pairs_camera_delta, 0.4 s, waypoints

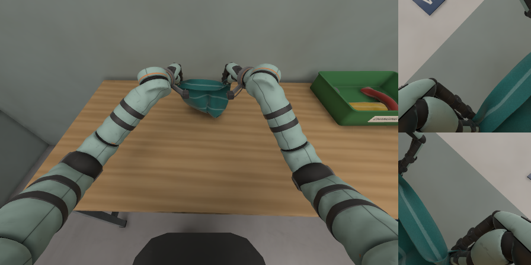R 101 -200 582, -18 14 97, -29 -95 8, 0, tips 14 33 105, 19 42 105, 2 38 106. L -76 -200 583, 9 13 99, -14 98 -11, 0, tips 13 -31 106, 18 -44 106, 1 -43 105. Base. Head 0 43. Camera 541, 0 -62 -79

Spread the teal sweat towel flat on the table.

R: position x=+0 y=-3 z=-3 rotation rx=+0.6 ry=+0.1 rz=+0.4 thumb thumb_x=+2 thumb_y=+28 thumb_z=-13 index index_x=-3 index_y=-17 index_z=-9 middle middle_x=+3 middle_y=-9 middle_z=-6 | L: position x=-1 y=-3 z=-3 rotation rx=+0.7 ry=+0.1 rz=-0.1 thumb thumb_x=+3 thumb_y=-30 thumb_z=-14 index index_x=-3 index_y=+19 index_z=-9 middle middle_x=+3 middle_y=+8 middle_z=-5
